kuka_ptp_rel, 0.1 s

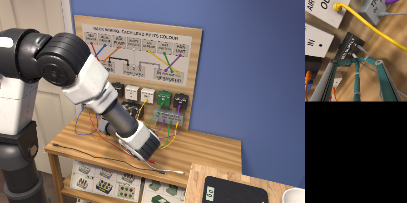R joints 16 32 -55 88 -25 -48 -98, 653 -205 839, 82 -8 -57, -57 6 -82, 1, tips 0 3 198, 4 8 201, -5 8 201. Torso joints 514. Base. Camera -520 -508 1629, 86 12 -50, 17 -99 4

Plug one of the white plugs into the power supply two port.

PTP_REL {A1 -0.02, A2 0.02, A3 0.00, A4 0.05, A5 -0.02, A6 -0.02, A7 0.01}
GRIP(6.4)
SET_thumb({thumb_x 0.0, thumb_y -1.3, thumb_z 0.6})
SET_index({index_x 2.1, index_y 0.3, index_z 1.1})
SET_middle({middle_x -2.2, middle_y 1.4, middle_z 1.1})
